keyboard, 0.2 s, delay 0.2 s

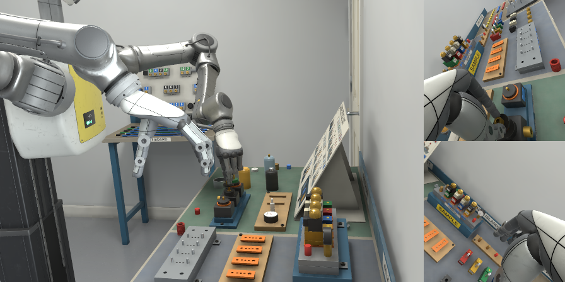R -91 229 760, 0 100 0, 100 0 -8, 104, tips 9 -10 133, 25 112 135, 7 113 135, -11 113 131. L 15 432 1265, 0 100 0, -27 0 96, 3, tips 16 -36 134, 17 -63 135, 7 -48 69, -11 -46 62. Base. Camera 535, -2 24 97, 100 8 0

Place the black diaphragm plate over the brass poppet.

L> f2 w1 k1 l1 x3
